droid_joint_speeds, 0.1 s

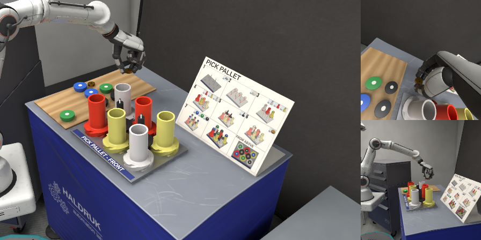R joints -33 17 93 -36 44 30, 642 337 190, 0 1 -100, 99 13 0, 22, tips 22 44 176, 33 87 178, 9 88 178, -14 60 80, -31 59 72. Torso joints 462. Base. Camera 166 -1123 1053, 36 72 -59, 91 -41 6

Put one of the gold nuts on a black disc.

[0.50, -0.44, 0.43, 1.04, -0.29, -1.57, 0.95, 0.000, 0.000, 0.000, 0.000, 0.000, 0.000, 0.000, 0.000, 0.000, 0.002, 0.014, -0.006, 0.000, 0.000, 0.000, 0.000, 0.000, 0.000, 0.00]
